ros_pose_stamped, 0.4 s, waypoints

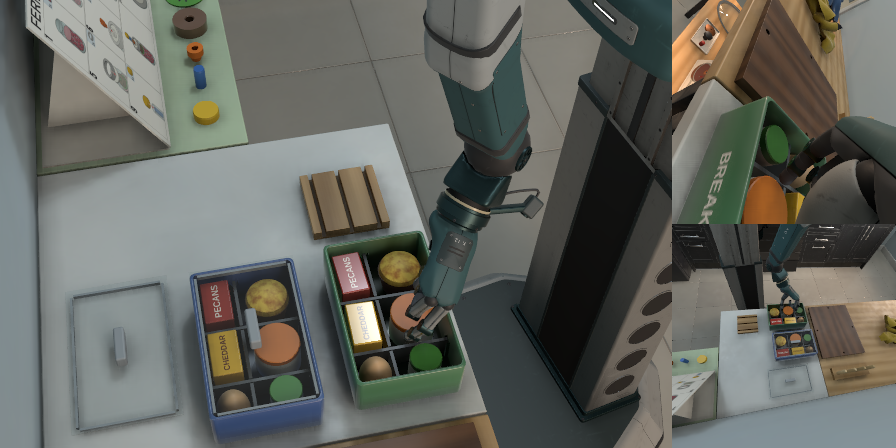R 380 169 66, 30 -22 -93, 57 82 -1, 41, tips 15 8 124, 16 83 125, 7 43 66. Camera 725 746 1076, -24 -57 -78, -93 38 0
pose: {position: {x: 0.3795, y: 0.1690, z: 0.0660}, orientation: {x: 0.293, y: 0.937, z: -0.060, w: 0.178}}
gripper: {position: 0.0408}
thumb: {thumb_x: 0.0147, thumb_y: 0.0076, thumb_z: 0.1242}
index: {index_x: 0.0157, index_y: 0.0834, index_z: 0.1253}
middle: {middle_x: 0.0065, middle_y: 0.0435, middle_z: 0.0663}

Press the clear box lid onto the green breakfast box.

pose: {position: {x: 0.3791, y: 0.1690, z: 0.0825}, orientation: {x: 0.293, y: 0.937, z: -0.061, w: 0.178}}
gripper: {position: 0.0394}
thumb: {thumb_x: 0.0147, thumb_y: 0.0095, thumb_z: 0.1242}
index: {index_x: 0.0155, index_y: 0.0842, index_z: 0.1253}
middle: {middle_x: 0.0065, middle_y: 0.0434, middle_z: 0.0737}
